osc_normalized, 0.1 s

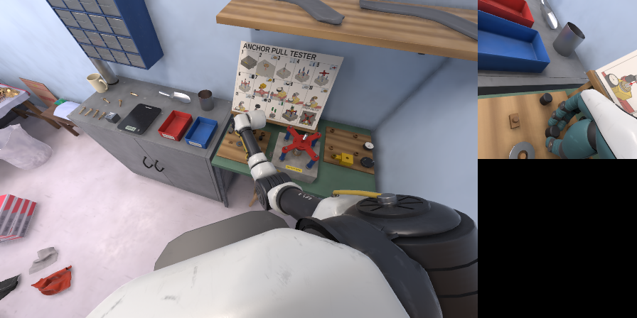R 602 -205 847, 0 0 -100, 99 15 0, 15, tips 15 31 125, 24 60 126, 6 62 126, -10 40 66, -21 39 59. Base. Camera 57 -24 1537, 50 -16 -85, -30 -95 0

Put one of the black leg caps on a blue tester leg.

[0.000, -0.002, 0.004, 0.000, 0.000, 0.000, 0.74, -0.001, -0.010, -0.002, 0.001, 0.011, -0.001, 0.000, -0.016, 0.001, 0.000, 0.000, 0.000, 0.000, 0.000, 0.000, 0.000, 0.000, 0.000]
